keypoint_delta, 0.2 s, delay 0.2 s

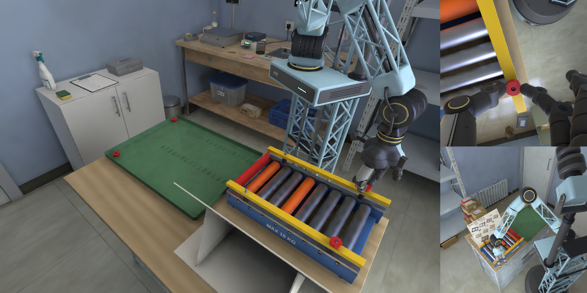R 467 579 572, 4 100 3, 87 -5 50, 22, tips 0 -25 175, 30 96 175, 0 21 177, -30 104 172. Base. Camera 715, 0 60 80, 100 0 0

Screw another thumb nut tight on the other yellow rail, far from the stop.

R499500506512498518491500460t500512496i500499501m500482493r500494503 B500500500
